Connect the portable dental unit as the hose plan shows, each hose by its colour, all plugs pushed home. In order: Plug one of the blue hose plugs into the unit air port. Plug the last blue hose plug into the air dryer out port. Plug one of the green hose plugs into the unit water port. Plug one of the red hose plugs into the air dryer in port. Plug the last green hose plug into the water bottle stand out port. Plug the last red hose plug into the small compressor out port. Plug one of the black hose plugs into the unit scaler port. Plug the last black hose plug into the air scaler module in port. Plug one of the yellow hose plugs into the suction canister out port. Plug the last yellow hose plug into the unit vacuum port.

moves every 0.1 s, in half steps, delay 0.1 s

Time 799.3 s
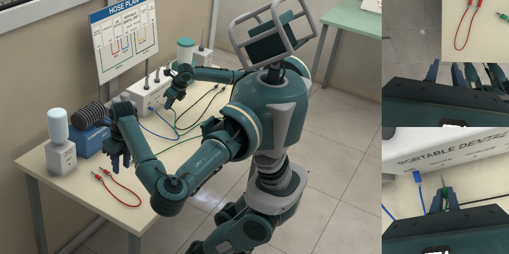C535 R505784690470594518553500585013e596741692 L474740531497600504568499573031e513703465

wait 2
R496500505
R494502512
R493502515
R493500515502500499500
R491500511e491490501
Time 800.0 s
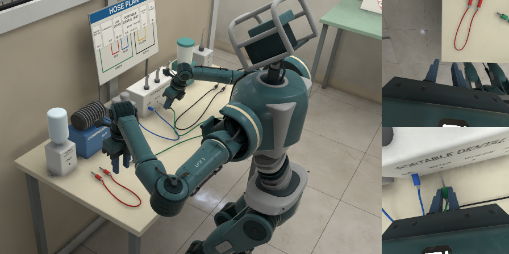C535 R504784692471594518553500585013e595741692 L474740531497600504568499573031e513703465

R487500509
R487500509
R487500509
R483500510
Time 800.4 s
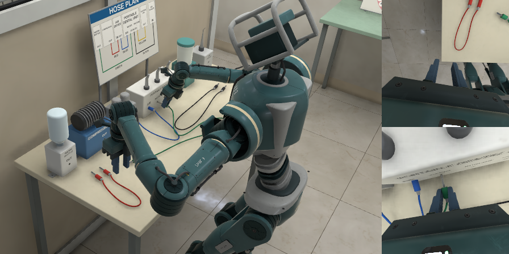C535 R502784695471594519553499585013e593739692 L474740531497600504568499573031e513703465

R476500515
R475502516
R471502518
R470502520
